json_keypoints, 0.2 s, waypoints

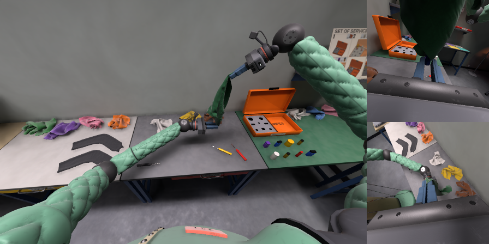R 673 -286 1341, 23 67 -71, 95 -32 0, 2. L 679 -271 1004, -9 -100 0, -100 9 0, 16. Base. Head -5 44. Camera 145 -13 1581, 71 -6 -70, -9 -100 0
{"right": {"points": [646.0, -366.1, 1425.6, 662.9, -282.3, 1340.7, 683.5, -289.3, 1340.7]}, "left": {"points": [690.8, -151.1, 1004.2, 661.3, -268.8, 1004.2, 697.6, -272.2, 1004.1]}, "base": [0.0, 0.0, 0.000], "head": [-0.088, 0.767]}

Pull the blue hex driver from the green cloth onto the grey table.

{"right": {"points": [645.6, -366.3, 1430.7, 661.6, -282.1, 1345.9, 684.0, -289.8, 1345.9]}, "left": {"points": [690.8, -151.1, 1003.9, 662.5, -268.9, 1003.8, 696.4, -272.2, 1003.8]}}
